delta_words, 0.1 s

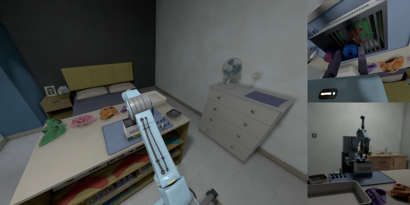R -179 533 676, 0 100 0, -94 0 -33, 42. Base. Camera 729, 0 50 86, 100 0 0

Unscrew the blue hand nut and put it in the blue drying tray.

R left 1 down 1 away 9 cw 26
